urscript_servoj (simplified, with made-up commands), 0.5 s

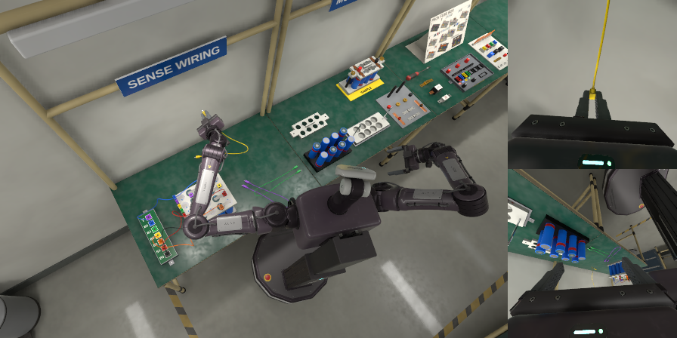R joints 32 146 -62 122 -19 68 46, 268 -418 286, 23 63 -74, -94 34 0, 110. L joints 91 90 -76 116 -38 -29 138, 605 422 396, 94 14 -31, -28 84 -46, 11. Torso joints 673. Base. Camera -216 444 1560, 40 -14 -91, -20 -98 7
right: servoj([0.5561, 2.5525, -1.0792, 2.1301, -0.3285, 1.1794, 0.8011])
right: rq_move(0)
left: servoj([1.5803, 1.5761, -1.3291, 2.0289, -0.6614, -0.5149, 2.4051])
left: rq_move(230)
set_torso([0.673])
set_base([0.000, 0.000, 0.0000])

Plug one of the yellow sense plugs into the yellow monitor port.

left: servoj([1.6883, 1.5188, -1.1332, 2.1196, -0.8131, -0.6871, 2.2055])
left: rq_move(255)
